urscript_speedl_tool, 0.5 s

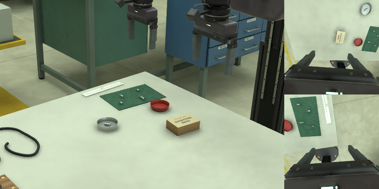R 11 532 1553, 0 100 0, -59 0 80, 110. L 196 456 1168, 0 100 0, -59 0 80, 110. Camera 670, 1 43 90, 100 -2 0

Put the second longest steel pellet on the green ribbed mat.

speedl(in_tool([-0.002, -0.001, 0.090, 0.00, 0.00, 0.00]), a=5) # right
rq_move(0) # right
speedl(in_tool([-0.002, 0.000, 0.090, 0.00, 0.00, 0.00]), a=5) # left
rq_move(0) # left
